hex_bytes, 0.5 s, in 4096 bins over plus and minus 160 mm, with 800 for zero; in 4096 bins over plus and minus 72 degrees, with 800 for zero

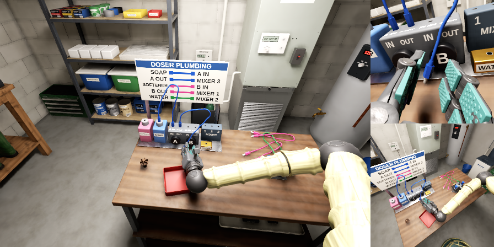R 18 671 620, -11 26 96, 86 51 -3, 33. Camera 731, 0 63 78, 100 0 0

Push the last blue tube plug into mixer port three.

7E47969A36347C1830C35
